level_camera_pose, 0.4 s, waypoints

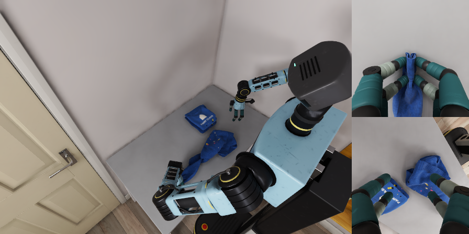R 366 934 810, 0 100 0, 6 0 -100, 66, tips 19 -41 131, 19 41 131, -19 41 131, -19 -41 131. L -20 1132 434, 0 100 0, -70 0 71, 9, tips 19 13 129, 19 -12 129, -19 -9 128, -19 12 129. Base. Camera 1146, -1 76 65, 100 2 0
R591734452500600500506500400066t500500500i500500500m500500500r500500500 L495783358500600500430500571009t500500500i500500500m500500500r500500500 B500500500

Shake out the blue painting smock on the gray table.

R591734453500600500506500400066i500501500 L495784358500600500430500571028t500508502i500490502m500486503r500509502 B501500500
